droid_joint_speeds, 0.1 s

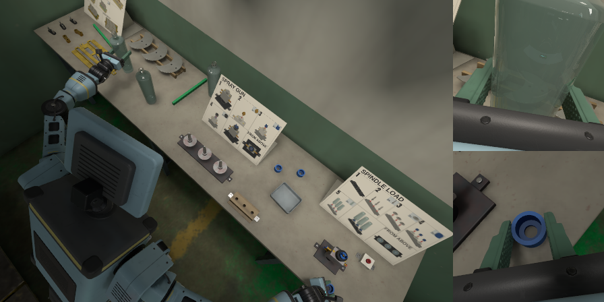R joints 80 77 -53 50 -107 35 19, 530 -844 27, 57 -47 -67, -65 -76 -1, 38. L joints 118 67 -101 49 -99 -11 18, 713 725 193, 97 26 -1, 26 -97 1, 73. Torso joints 335. Base. Camera 239 -385 1190, 37 24 -90, 67 -74 7

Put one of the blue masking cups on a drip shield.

[0.17, 0.13, 0.06, 0.35, -0.17, 0.34, 0.14, 0.74, 0.01, -0.01, -0.02, -0.02, -0.03, -0.01, 0.04, 0.43, 0.000, 0.000, 0.000, 0.00]
